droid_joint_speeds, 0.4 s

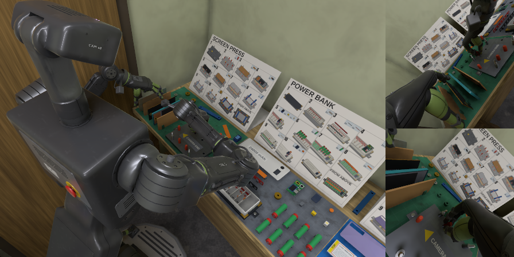R joints 55 16 -77 97 21 -83 71, 490 16 44, 1 -1 -100, 100 9 1, 2, tips 15 37 124, 24 53 125, 5 55 125, -10 43 56, -22 41 51. L joints 9 31 3 122 49 -82 -15, 445 242 120, 16 -4 -99, -81 56 -15, 96, tips 15 12 123, 23 -106 124, 6 -106 125, -10 -40 66, -21 -39 60. Torso joints 460. Base. Camera -160 -441 862, 56 41 -72, 60 -80 1

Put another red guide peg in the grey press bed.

[-0.01, -0.01, 0.00, -0.05, 0.01, 0.02, -0.02, 1.00, 0.001, 0.006, -0.003, 0.000, -0.004, 0.000, 0.000, 0.000, 0.000, 0.000, 0.000, 0.000, 0.002, 0.003, -0.001, 0.01, 0.00, -0.01, -0.01, 0.00, 0.00, 0.00, 0.00, 0.000, 0.000, 0.000, 0.000, 0.000, 0.000, 0.000, 0.000, 0.000, 0.000, 0.000, 0.000, 0.000, 0.000, 0.000, 0.000, 0.000, 0.000, 0.000]
